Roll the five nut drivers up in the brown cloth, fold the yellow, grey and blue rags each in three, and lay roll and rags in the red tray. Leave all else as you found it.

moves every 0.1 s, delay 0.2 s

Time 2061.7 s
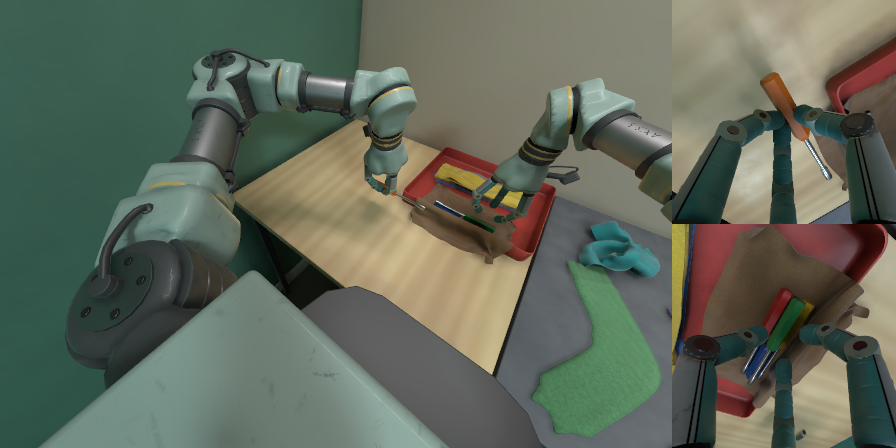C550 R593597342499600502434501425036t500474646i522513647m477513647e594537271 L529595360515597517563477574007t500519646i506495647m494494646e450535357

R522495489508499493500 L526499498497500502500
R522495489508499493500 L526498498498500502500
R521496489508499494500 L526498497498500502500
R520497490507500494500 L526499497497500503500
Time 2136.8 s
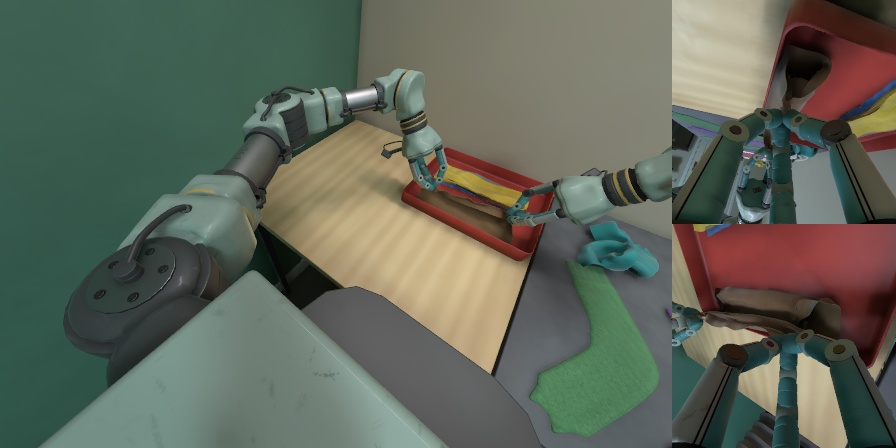C550 R601594335459583538520548415000t500494647i507500642m496508648e620551242 L561595365544583464496541591000t500507647i507496648m497495645e470550357

L502499502495490504500
hold
hold
hold
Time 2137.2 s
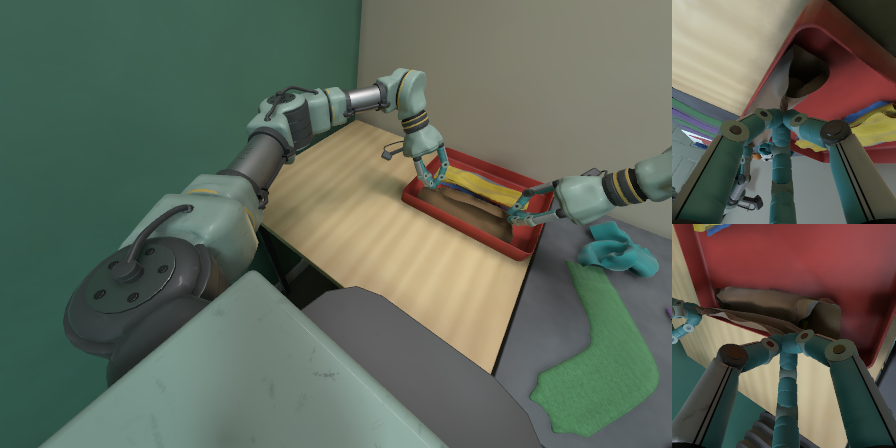C550 R601594335459583538520548415000t500494647i507500642m496508648e620551242 L563596367544583465476548584000t500507647i507496648m497495645e472550357

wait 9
R501500500498505502500 L501500500498494502500
R503501501496511504500 L502501501496489504500
R504503503494515506500 L503502503494484505500
R504503503494517506500 L503502503493483505500
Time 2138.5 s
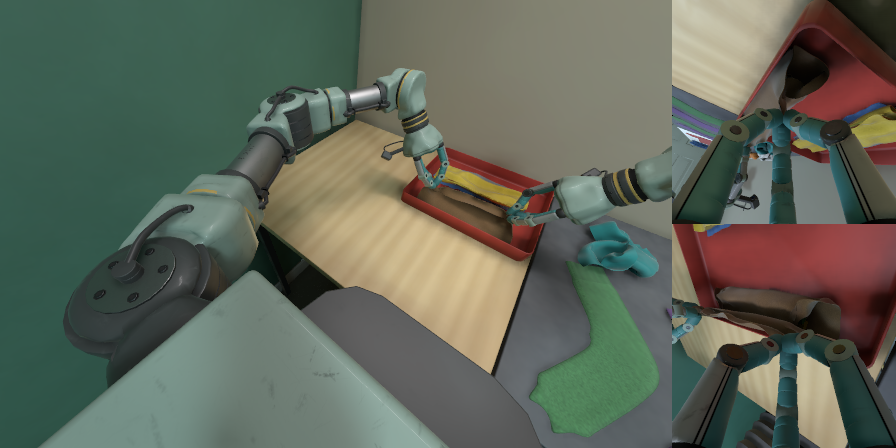C550 R601594335459583538518548414000t500494647i507500642m496508648e620551242 L563596367544583465474549583000t500507647i507496648m497495645e472550357

R504503504494518506500 L503502503493482505500
R504503503494518506500 L503502503493482505500
R504504503494518505500 L503503503493482505500
R503505503494518505500 L503504503494482505500
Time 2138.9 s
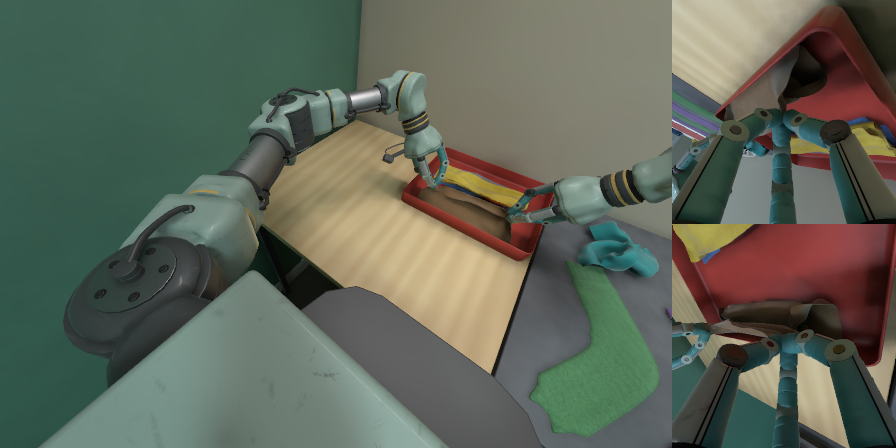C550 R602595337461583540497542409000t500494647i507500642m496508648e620552243 L564597368546583468454553571000t500507648i507497648m497495645e473551357

R503505503494518504500 L503505502495482505500
R503505503494518504500 L503505502495482505500
R503504503495517504500 L503504502495483505500e505498499
R502504503495516504500 L503503502496485504500e506500499
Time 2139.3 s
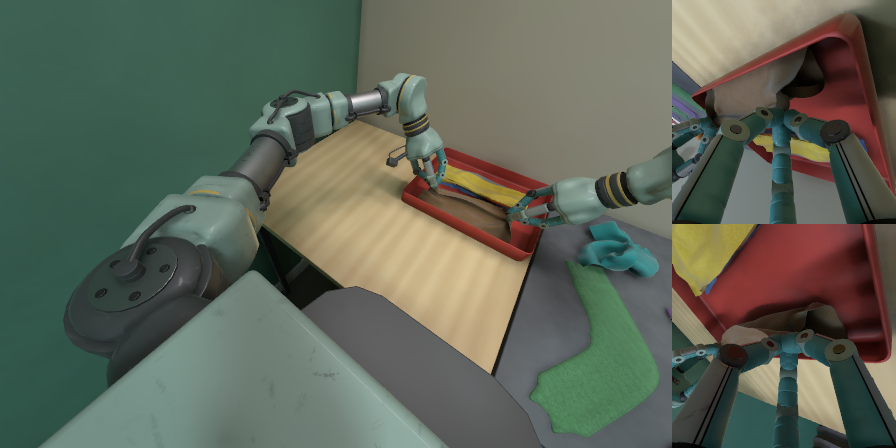C550 R604598338464584542474534410000t500494647i507500642m497508648e620553243 L565599370547584472436554555000t500507648i507497648m497495645e473552357

L502501501498490502500
R501499500498505501500 L501499500499495501500
hold
hold
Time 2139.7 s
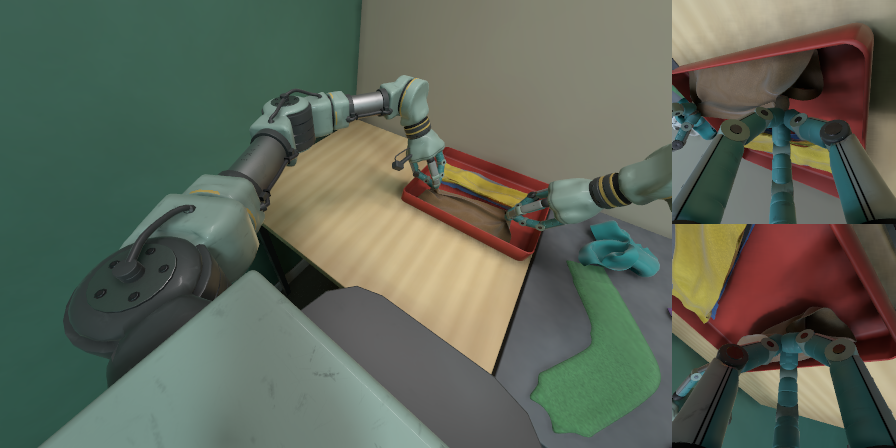C550 R605599340469585543456527414000t500494647i507500642m497508647e619553244 L567600371548585476425553539000t500507648i507498648m497495645e473551357

hold
R500501500499503500500 L500501499500497501500
R501503501498507500500 L501502500499493502500
R502505502497510500500 L502504501499490503500
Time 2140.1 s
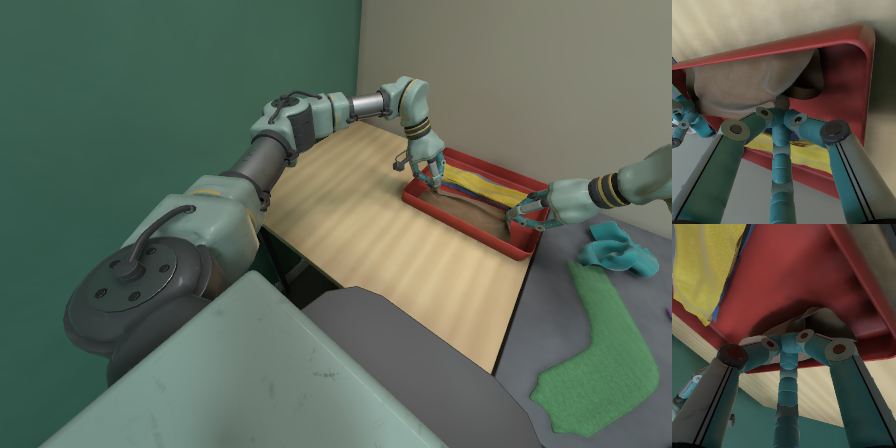C550 R606599340469585542455526415000t500494647i507500642m497508647e619553244 L567601372548585477424553537000t500507648i507498648m497495645e473552357

R502505502497511501500 L503504502498490504500
R502505503496511501500 L503505502498489504500
R502505503496511501500 L503504502498489504500
R502505502496510500500 L502504502499489503500
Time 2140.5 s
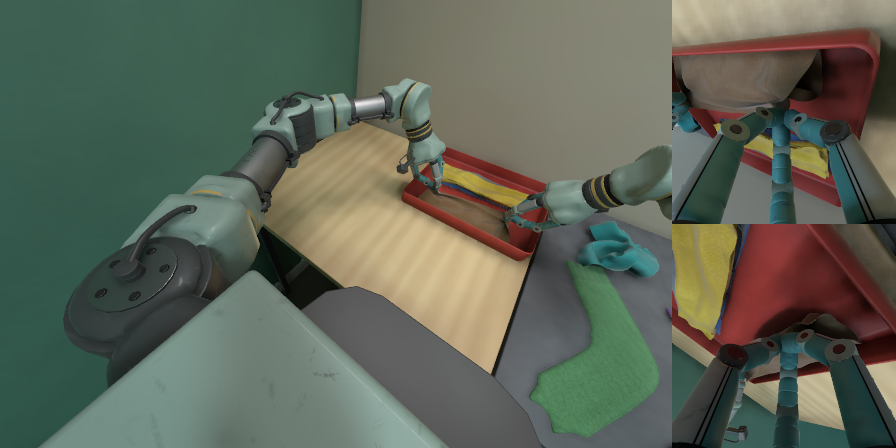C550 R606602341473586543445522420000t500494647i507500642m497508647e619553245 L568603373546586480418550528000t500507648i507498648m497495645e474552357

R502505502497510500500 L502504502499490503500
R502505501497509500500 L501505501500491503500
R501506501497509500500 L501505500500491503500
R501506501497508499500 L501506500501492503500
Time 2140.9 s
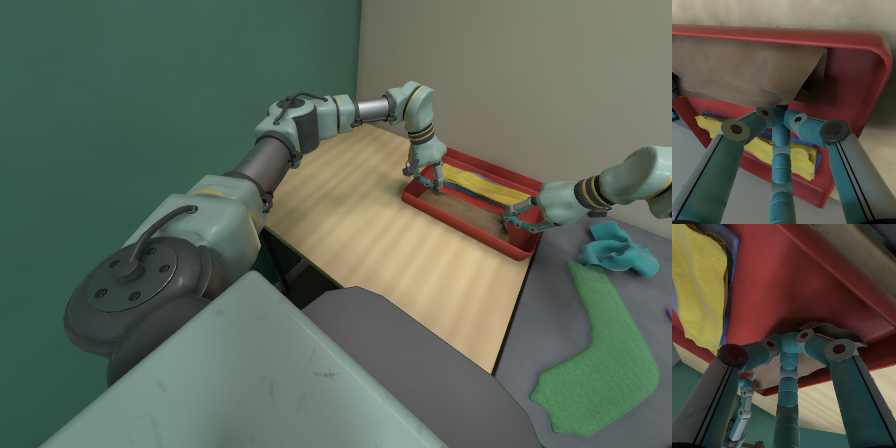C550 R608604342478588542434518427000t500494647i507500642m497508647e617553246 L569605374545588485413547515000t500507648i507498648m497495645e476552356

R501507501498508498500 L502505500501492503500
R501506501498507498500 L502505500501493503500
R501506500498507499500 L502504500501494502500
R500503500 L501502500500496501500
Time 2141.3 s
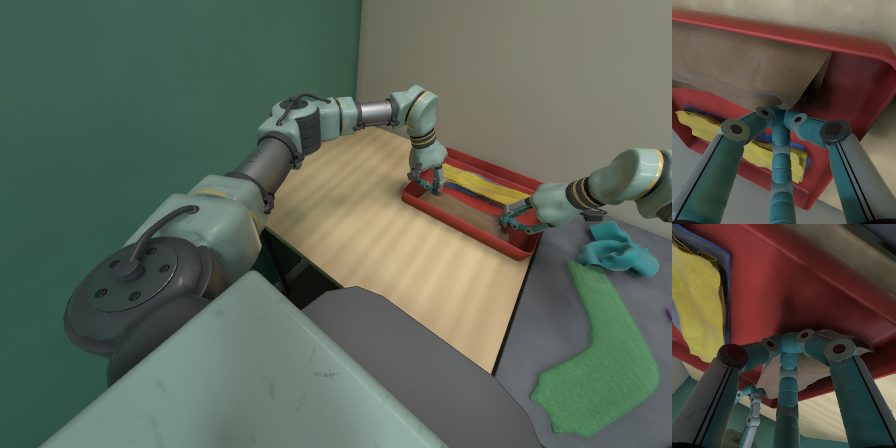C550 R608607343483590541428517433000t500494647i508500642m497508647e616554248 L569607375543590490410544507000t500507647i507498648m497495645e477552356

L500501499500498501500
hold
hold
hold
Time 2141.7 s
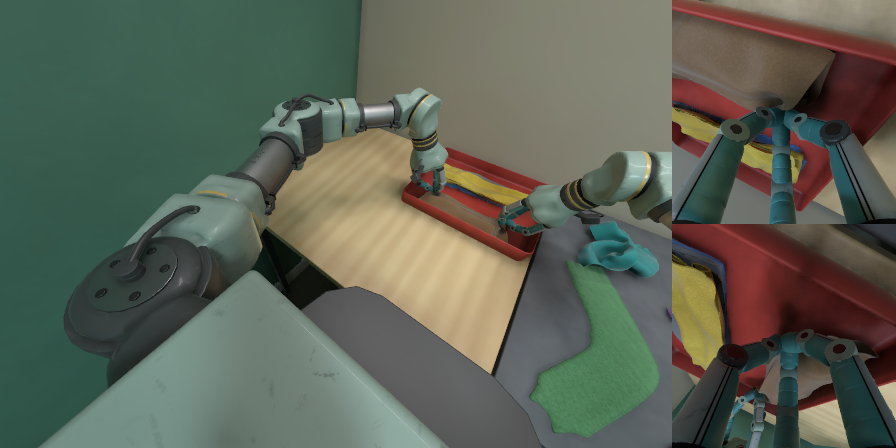C550 R609608343486591540424516437000t500494647i508500642m497508647e616554249 L570609375542591492409542502000t500507647i507498648m497495645e478553356

R499500499499501499500 L499500498500499501500
R499502498498503499500 L498501498501497502500
R499504498497504499500 L498503498501496502500
R499505498497504499500 L499503498501496503500
R499505498497504499500 L499504498500496503500
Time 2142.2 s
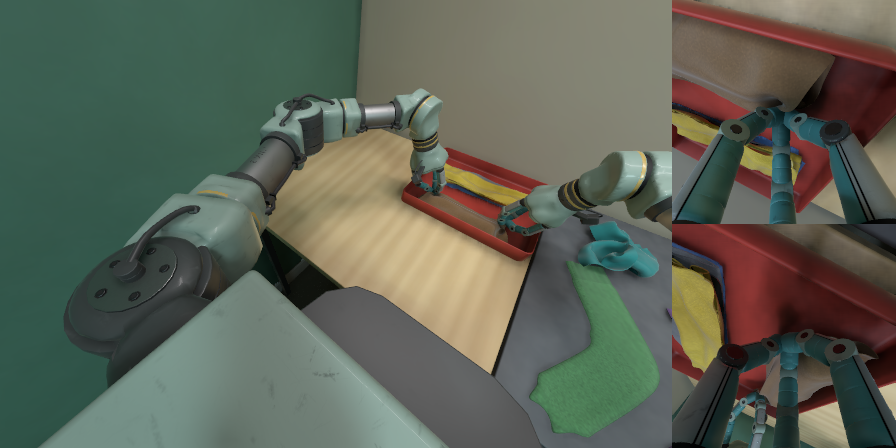C550 R609609343487591539423516438000t500494647i508500642m497508647e615554249 L569609375540591494409541501000t500507647i507498648m497495645e478552356

R499504498498503499500 L499503497500497503500
hold
hold
hold
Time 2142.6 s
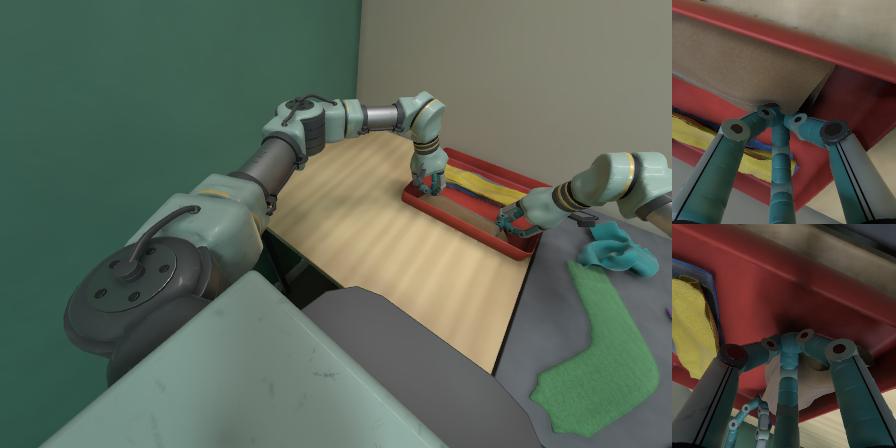C550 R609611343490593536421514441000t500494647i508500642m497508647e614554251 L569611375538593496407537497000t500506647i507499647m498495645e479552356

Lt500477485
hold
hold
Ri491498496m515485488 Li471513477m520516482
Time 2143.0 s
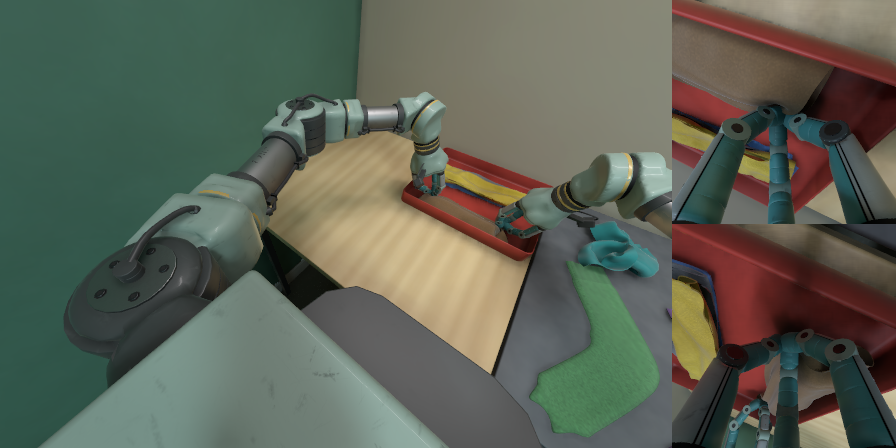C550 R608611343490593536421514441000t500494647i508500642m498508647e614554251 L569611375537593496407537497000t500506647i508500647m500493644e479552356

Rt500508494i495501498m509489491 Lt500485490i479508485m512511489
Rt500497498i502505502m497496497 Lt500500496i495499494m496505498
Rt500489499i508508504m488501499 Lt500511500i506493499m484499503
Rt500488500i508509504m485503501 Lt500513500i508491500m482498504
Rt500491501i506507503 Lt500512501m483496504
Ri502503501m495502501 Lt500505500i504495501m493497501
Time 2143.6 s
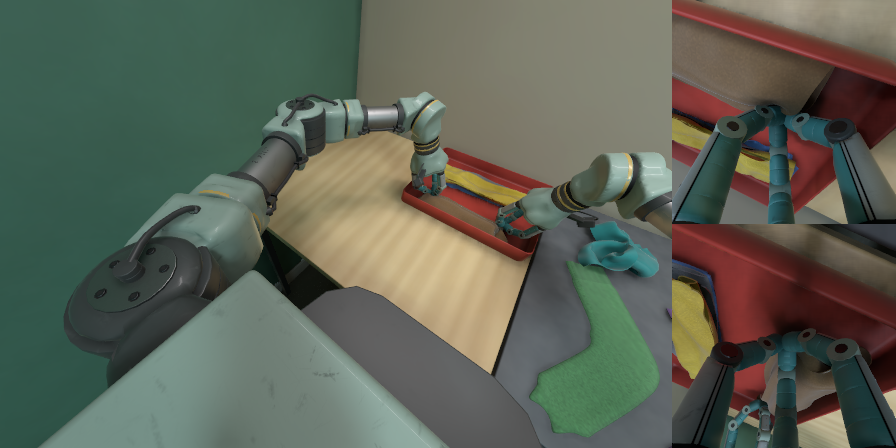C550 R609611343490593536421514441002t500490646i510503644m495505645e614554251 L569611375537593496407537497001t500509645i510499645m497494643e479552356

Lt500501500m499499500
Lt500498500i500499500
Lt500498499i497502498m504502498
Rt500501500 Lt500495498i492505497m508504497
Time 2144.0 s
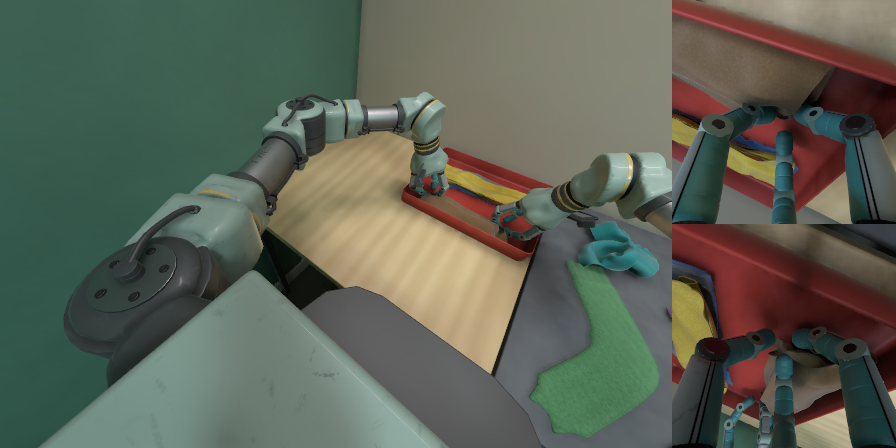C550 R609611343490593536421514441020t500482647i515509646m484509646e614554251 L569611375537593496407537497022t500519646i516491647m483490647e479552356

Lt500494497i491505496m509505496
Lt500495498m506504497
Lt500498500i498501499m502502499
Lt500501501i501499501m498499501
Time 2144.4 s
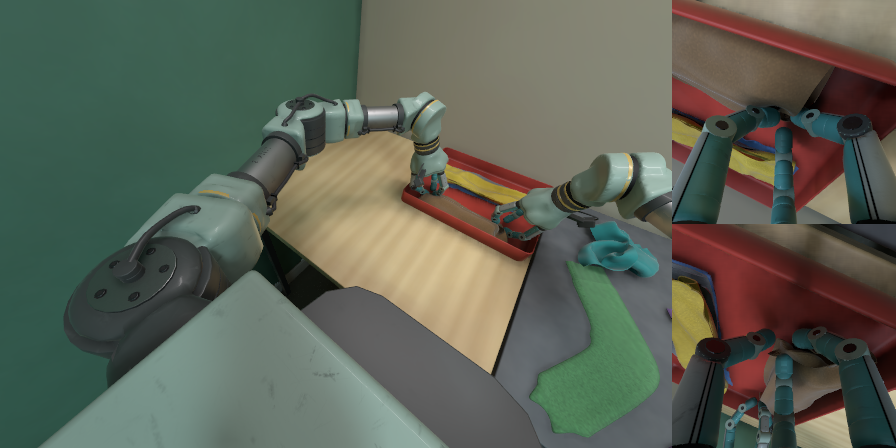C550 R609611343490593536421514441020t500482647i515509646m484509646e614554251 L569611375537593496407537497009t500515645i510494644m490494644e479552356

Lt500502502i503499502m497498502
Lt500502501i503498502
hold
Li502499501m498499501
Lt500501501
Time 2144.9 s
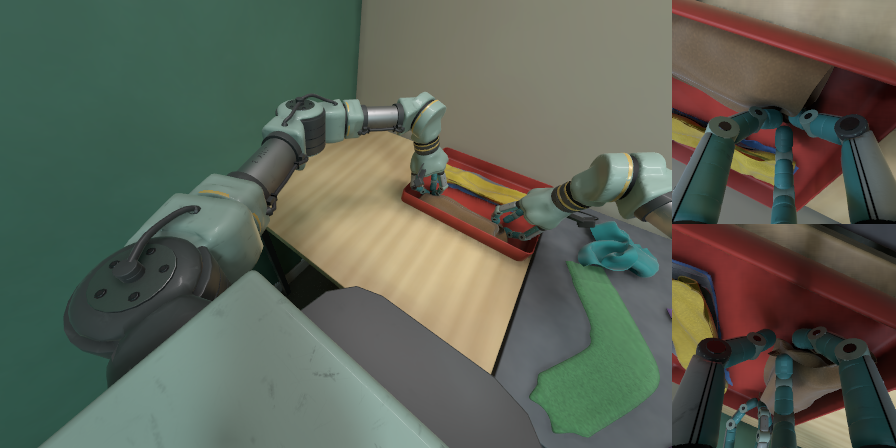C550 R609611343490593536421514441019t500482647i515509646m484509646e614554251 L569611375537593496407537497009t500515645i510494645m489494645e479552356

R499498498 L499498499i502499501
R500495497 L498495499m499499501
R501492496 L497492500
R501489496 L497489500
R501489496 L497488500
R500489496 L497488500t500502500i504498501m497498501
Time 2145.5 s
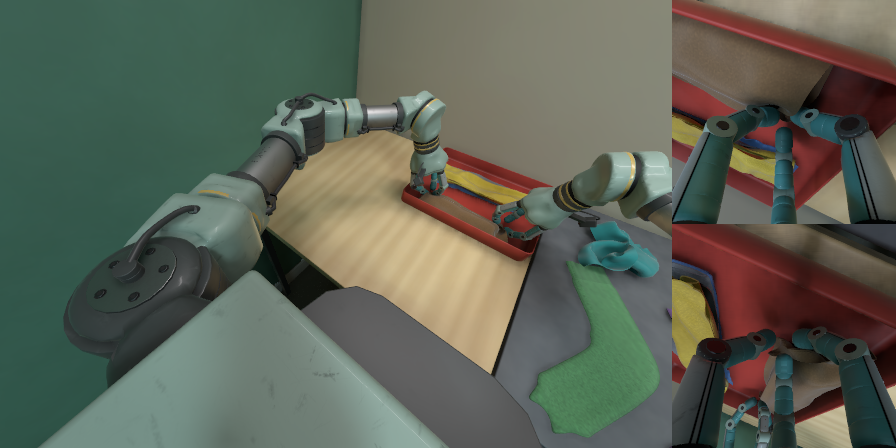C550 R609610343490593536421514441019t500482647i515509646m484509646e615554250 L568610375537593496407537497013t500516646i512493646m488493646e479552356

R501490496 L497490500
R500493497
hold
L499498499
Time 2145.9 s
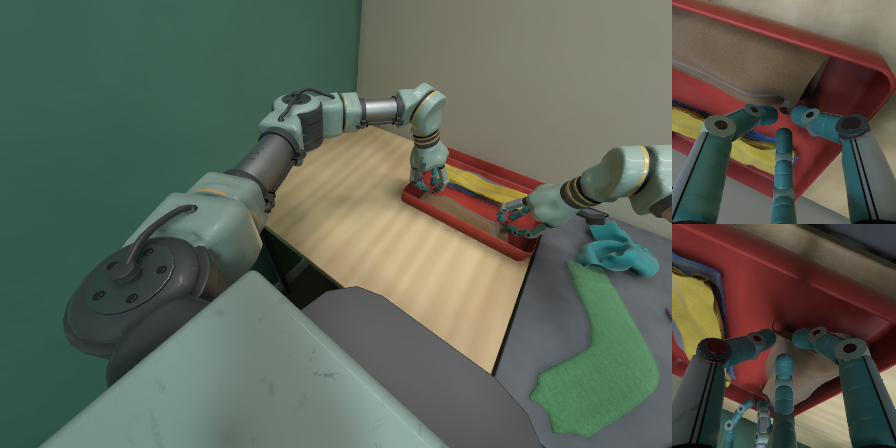C550 R609607342490593536421514441019t500482647i515509646m484509646e616552249 L568607375537593496407537497018t500517646i514492646m486492647e478550356

hold
hold
R500494497t500494500i505503500m495503500 L497494499t500506500i505497500m495497500
R501488494t500485500i513507500m487507500 L495489499t500514500i512493500m488493500
R502482492 L492482500502504499500t500514500i512493500m487493500
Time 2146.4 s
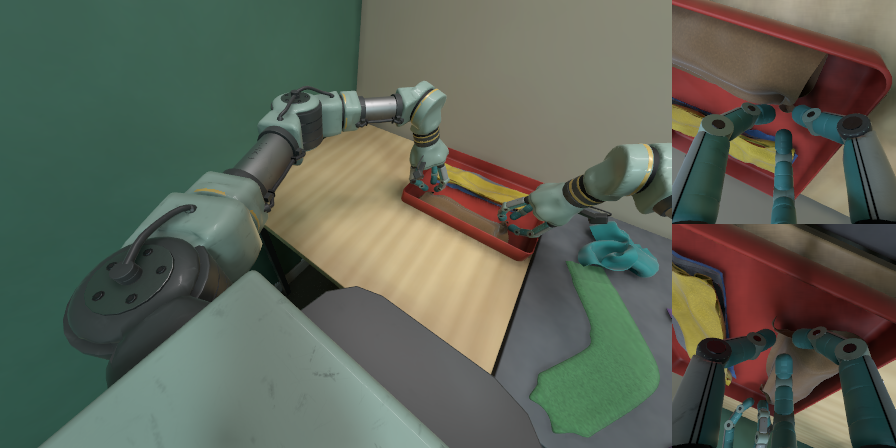C550 R609606341490593536421514441020t500482647i515509646m484509646e616551249 L567606375537593496407537497020t500518646i516491647m485491647e478549356

R503480490500500501500m491505500 L491480500503508499500m491495500
R503483491 L492483501505514499500t500504500
R503488492t500499500i502501500 L494489501506518498500
R503493494500500501500 L495492501507520498500
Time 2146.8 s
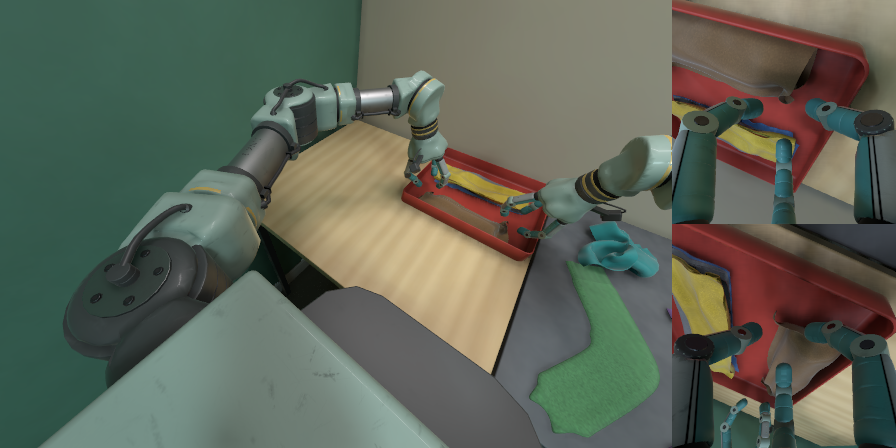C550 R610601339490593536421514441047t500468647i527516646m472516646e617548247 L565601376538592496408538503048t500532646i527484647m473484647e475547357

R503494494500500502500 L495493502507521498500
R503493494 L496493501507521498500
R503493494 L496493501507521498500
R503493494500500501500 L496493501507520498500
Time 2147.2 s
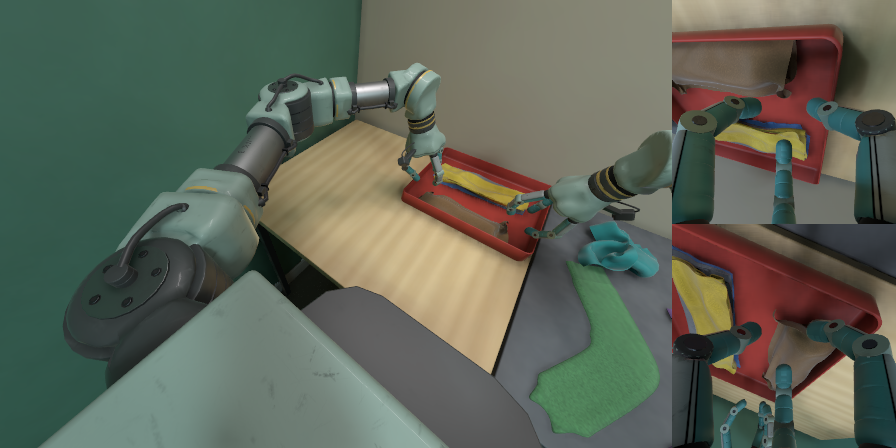C550 R611598337488592536420513441049t500467647i529516646m471516646e618547245 L563598377539592494413539529050t500533647i528484647m472484647e473545357

R503493494500500502500 L495493502507520498500
R503493494 L495493502507520498500
R503493494 L495493502507521498500
R503493495500499501500 L495493501507521498500
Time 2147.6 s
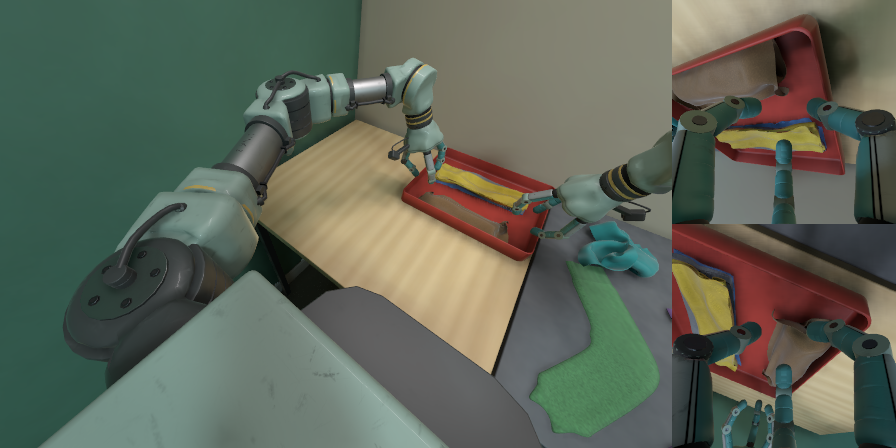C550 R613596335486592536420511441050t500467647i529516646m471516646e619546244 L562596378539592492424538553050t500533647i528484647m472484647e472544357

R503493494 L495493501507521498500
R503493494501500502500 L495493502507521498500
R503493494501500502500 L496493502507521498500
R503493494 L496493501507520498500
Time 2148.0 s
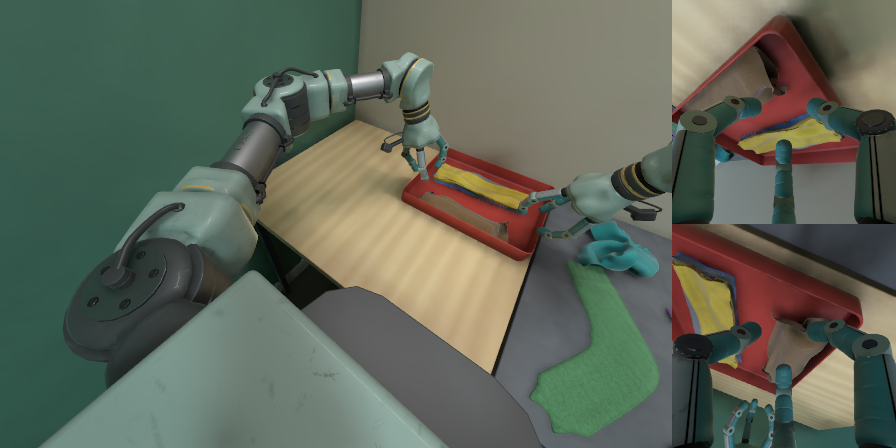C550 R614594334485592536420510440050t500467647i529516646m471516646e620545242 L560594379539591489442534574050t500533647i528484647m472484647e472542357

R503494495 L496493501506519498500
R502494495500500501500 L496494501505516498500
R501495496 L497495500504512499500
L498497499503507499500
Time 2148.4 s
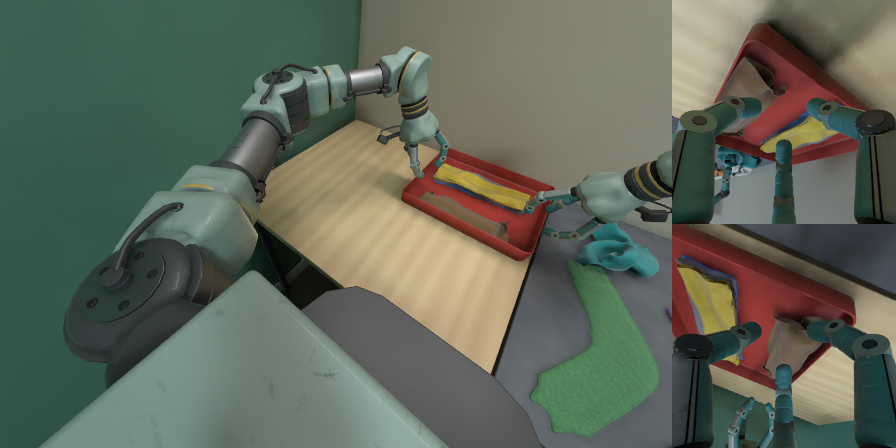C550 R615592332483592537420509440050t500467647i529516646m471516646e621544240 L559592380539591487464528589050t500533647i528484647m472484647e472541357

hold
hold
hold
R500498499500499500500 L501499498501503500500t500504500i504498500m496498500
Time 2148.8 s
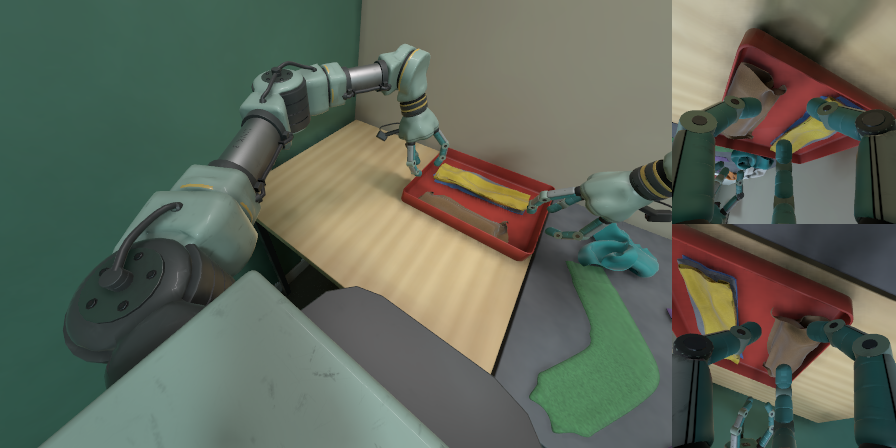C550 R616591332483591537420509440050t500467647i529516646m471516646e621544240 L558591380539591486472526592050t500533647i528484647m472484647e472541357

R500497498 L504498496502506499500t500512500i511494500m489494500
R501496497500498499500 L508498493503511497500t500520500i518490500m482490500
R502495496499497499500 L511497492505514496500t500522500i519489500m481489500
R502494496499497498500 L513497491506517495500
R502493496499497499500 L515496490506519495500
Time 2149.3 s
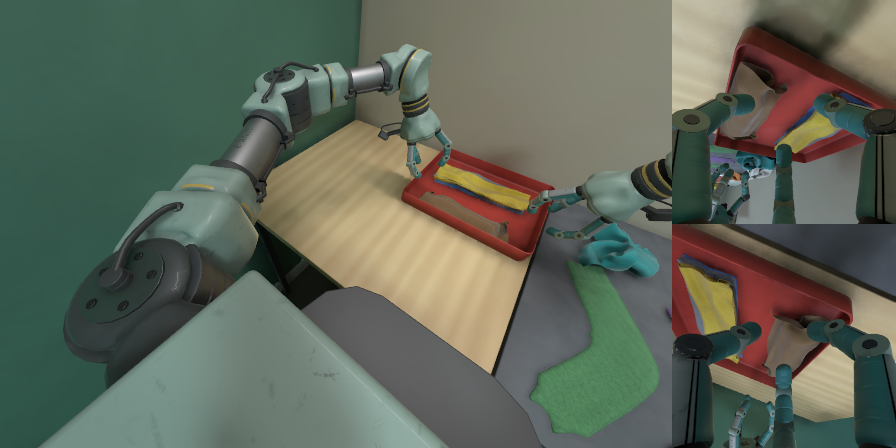C550 R616591332482592536421509439050t500467647i529516646m471516646e621543240 L560591379539591485478525594070t500544647i537479647m463479647e473541357

R502494496500497499500 L515496490506520494500
R502494495500496499500 L515496490506519494500
R502494495500496498500 L514497490506519494500
R502493496499496498500 L514497490506519494500
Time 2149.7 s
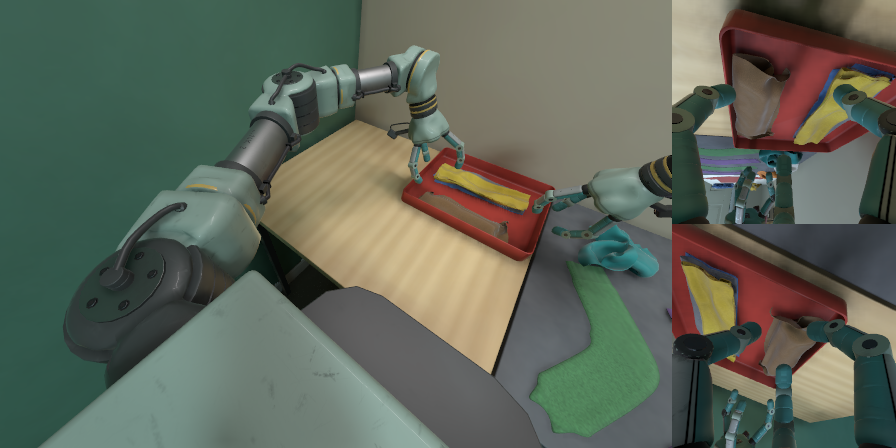C550 R617589330482592535423509436050t500467647i529516646m471516646e621542240 L565591376541590483502518598100t500559647i550471647m450471647e477541356

R502493496499497498500 L514497490507519495500
R502493496499497499500 L515497490507519495500
R502494496499497499500 L514497490506519495500
R502494496500496499500 L514497490506519494500
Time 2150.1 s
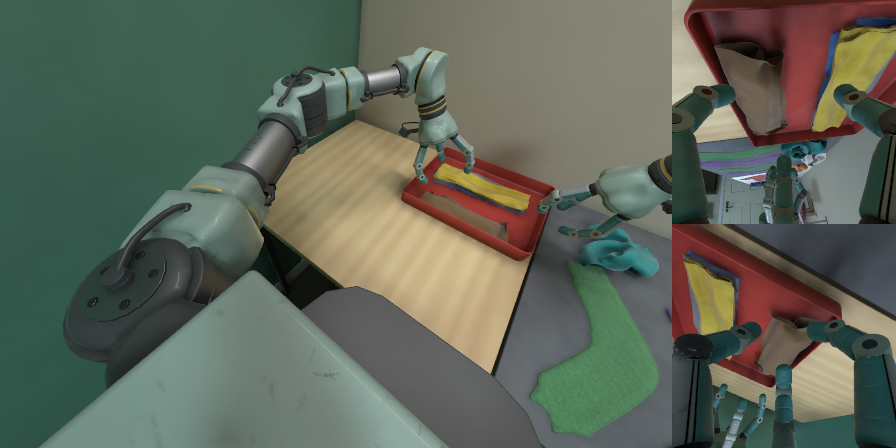C550 R618587329483593533427510433050t500467647i529516646m471516646e621540240 L570590373543588479526510596101t500559647i550471647m450471647e481542355

R501494496500496498500 L515498489506519493500
R501494496 L516500489507519493500
R501494496499498499500 L517502488507518492500
R501495497500498499500 L518504488507518492500
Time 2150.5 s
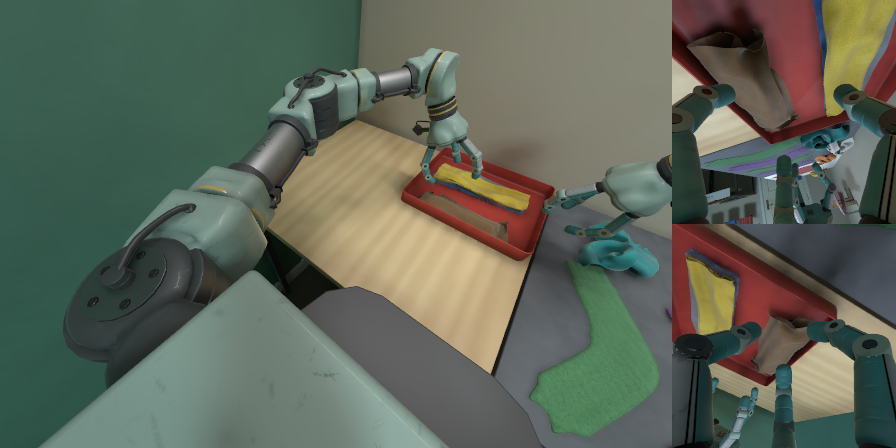C550 R619586328483593532430511429050t500467647i529516646m471516646e621538239 L576589370543587476549500587101t500559647i550471647m450471647e486542353

R501495497500497499500 L519506488506518491500
R500495497500497499500 L519506488507518491500
R501495497 L519506487507518491500
R500495497500498499500 L519505487507517491500
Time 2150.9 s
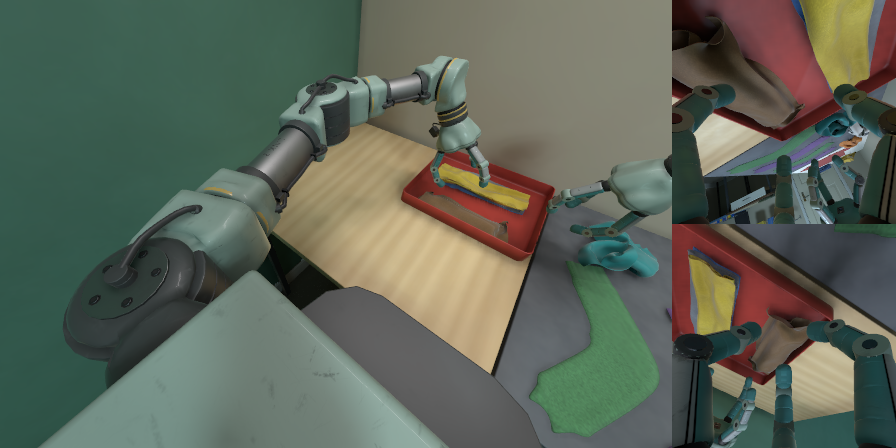C550 R619584327483594531432512427050t500467647i529516646m471516646e621537239 L583591366546584472567487573101t500559647i550471647m450471647e491544352

R500495497500498499500 L518506488506517491500
R500495497500497499500 L518507488506518492500
R501495497 L518508488507518492500
R501495497500498499500 L518508487507517492500
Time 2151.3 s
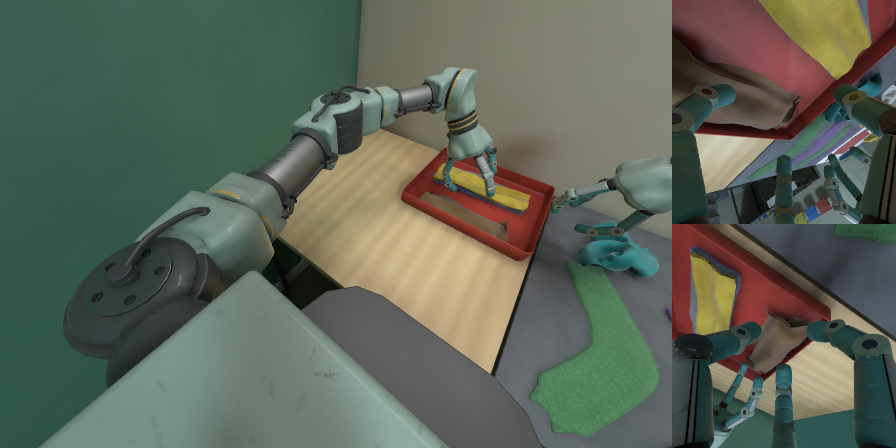C550 R620583327483594530435512425050t500467647i529516646m471516646e621536239 L590593362549582469579474555101t500559647i550471647m450471647e497547349

L513515490505513493500
L508521493503508495500
R499498499500499500500 L502521497
L500515498501501499500
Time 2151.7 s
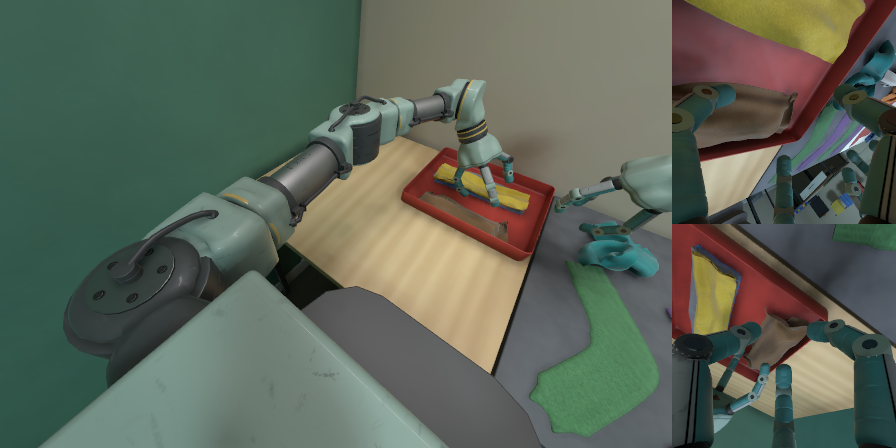C550 R625586333483594530437513423050t500467647i529516646m471516646e626539246 L601601365549579465586463536101t500559647i550471647m450471647e509554351

L498508499
L498502498
hold
hold
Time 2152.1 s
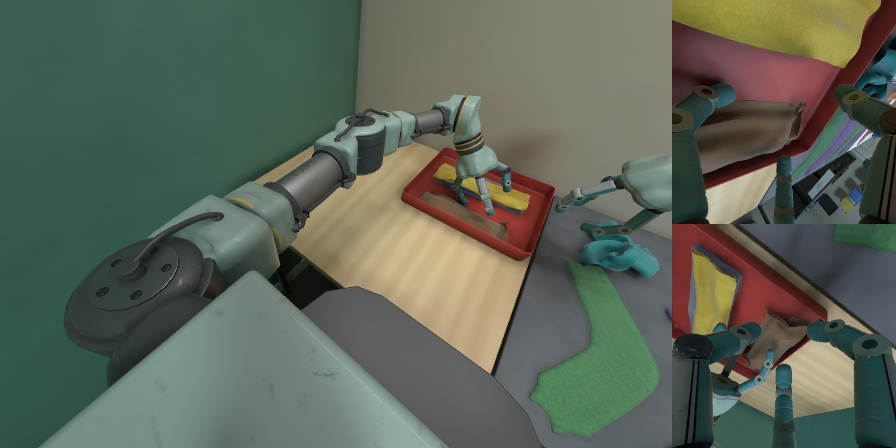C550 R621582326483594530437513423050t500467647i529516646m471516646e621535239 L598604357550579464586460532101t500559647i550471647m450471647e507554343

hold
hold
R498499500 L496498498
hold
hold
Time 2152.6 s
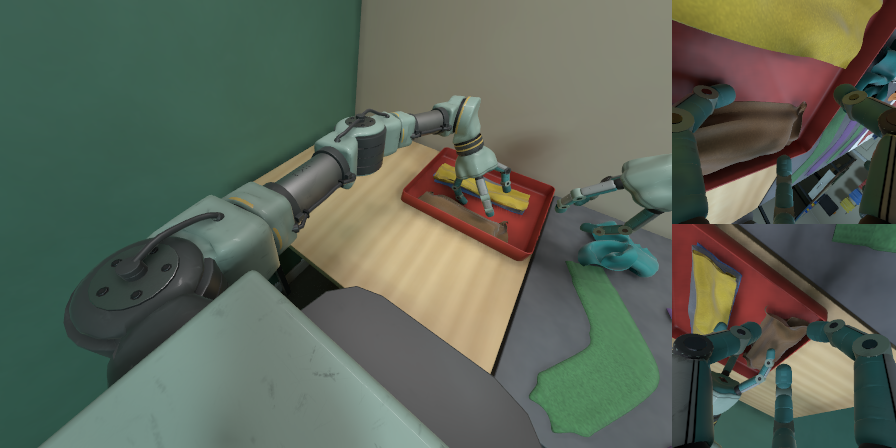C550 R621582326483594530437513423050t500467647i529516646m471516646e621535239 L598604357550579464586460532101t500559647i550471647m450471647e507554343

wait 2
L498500497
L498502495
L497502494
L495500494
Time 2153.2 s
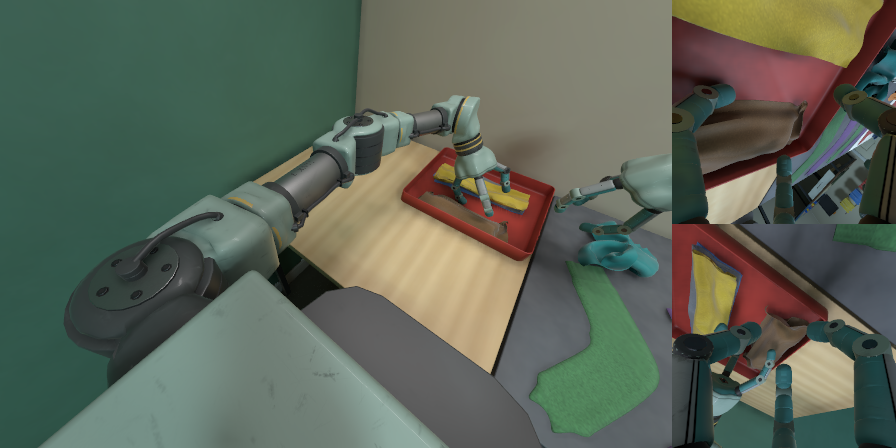C550 R620582326483594530437513423050t500467647i529516646m471516646e621535239 L598604357550579464586460532101t500559647i550471647m450471647e506555344

L494499494i501499500
L494499494
L495499494
L495499494
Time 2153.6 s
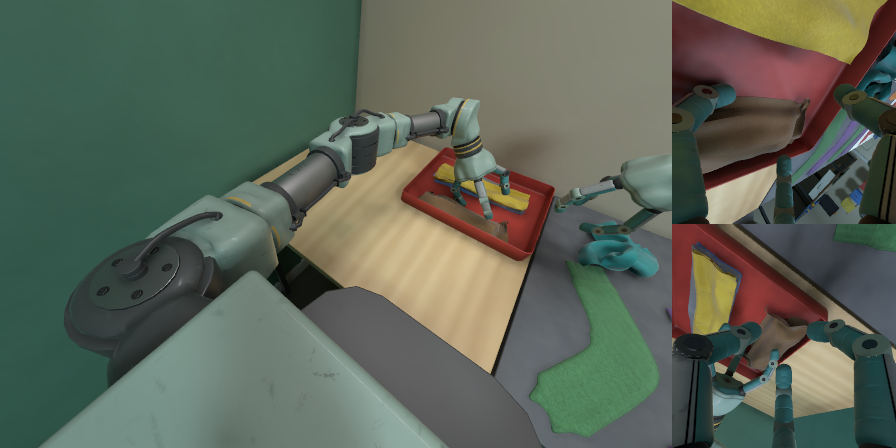C550 R620582326483594530437513423050t500467647i529516646m471516646e621535239 L597605356550579464586460532101t500559647i550471647m450471647e504555345

L495499494i501498500
L494499494
L494499494
L495499494i502498499
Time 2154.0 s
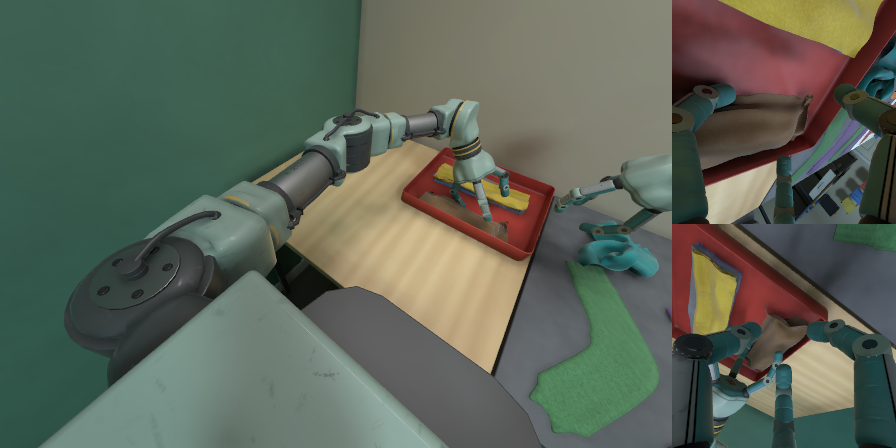C550 R620582326483594530437513423050t500467647i529516646m471516646e621535239 L596605354550579464586460532101t500559647i550471647m450471647e501556347

hold
Li502497499
L498499498
hold
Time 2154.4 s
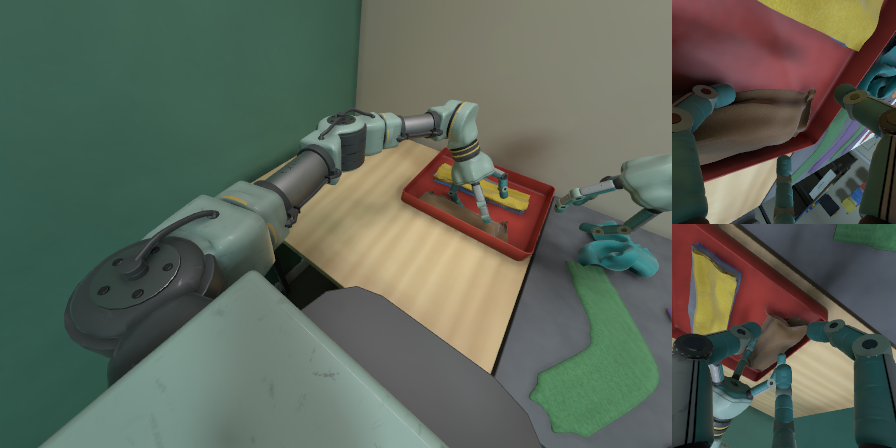C550 R620582326483594530437513423050t500467647i529516646m471516646e621535239 L594605352550579464586460532101t500559647i551471646m450471647e499556348

hold
Li501498501
L499499499
L502497500
L505496501i502498500
L508496500
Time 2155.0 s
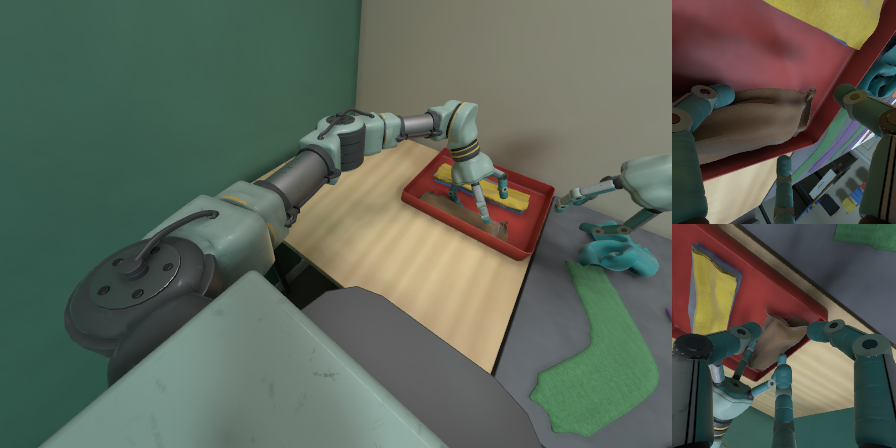C550 R620582326483594530437513423050t500467647i529516646m471516646e621535239 L594605352550579464586460532101t500559647i551471647m450471647e498556348

L510497498i501500500
L511497497i499501500
L511497497
L511498497
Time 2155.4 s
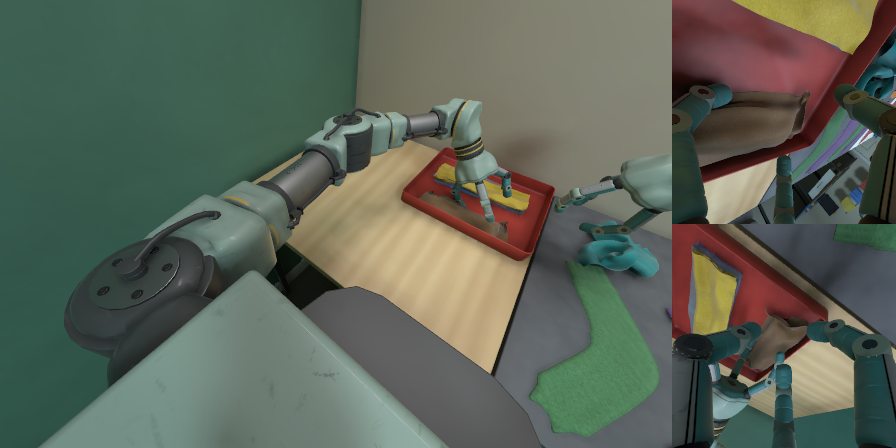C550 R620582326483594530437513423050t500467647i529516646m471516646e621535239 L597604353549579464586461532103t500559647i552469647m450471647e502555346

L510498497
L510499495i500501500
L509499493
L508500492
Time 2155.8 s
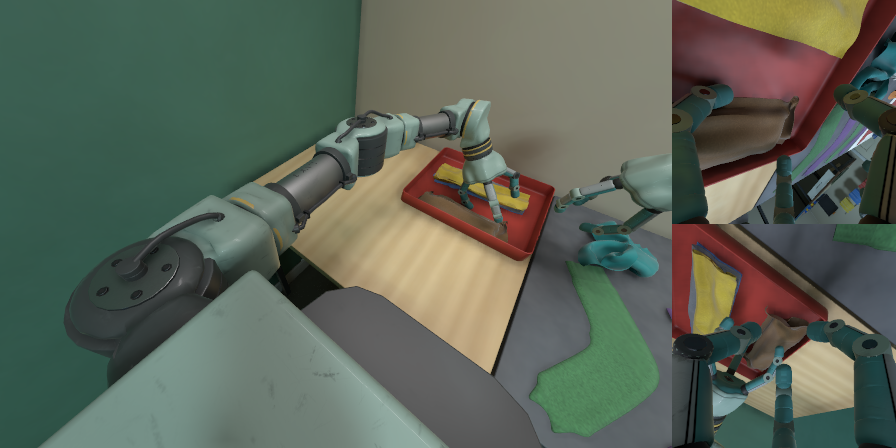C550 R620582326483594530437513423050t500467647i529516646m471516646e621535239 L601604352549579464586461532102t500559647i551470647m450471647e508555343

L508501491
L507501491
L506501490
L502500490
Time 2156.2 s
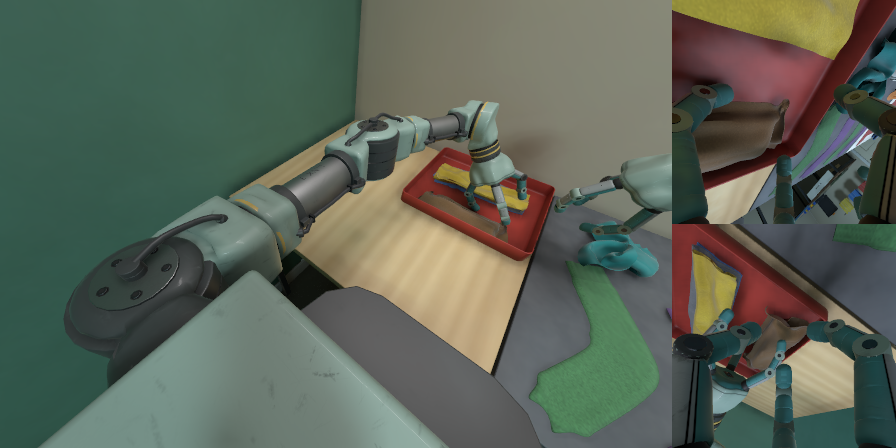C550 R624586333483594529438513423050t500467647i529516646m471516646e625539246 L609608357550579464586460532102t500559647i552470647m450471647e516559346

L497500489
L493500488
L491499488i500499500
L491499488
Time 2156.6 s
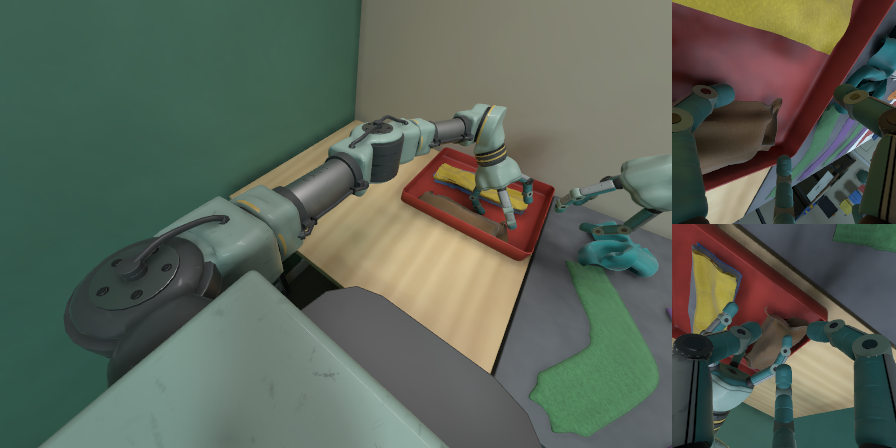C550 R624586333483594529438513423050t500467647i529516646m471516646e625539246 L611609354550579464586460532101t500559647i551471647m450471647e517559345

L492499490
L494499493i501498500
L496499496
hold
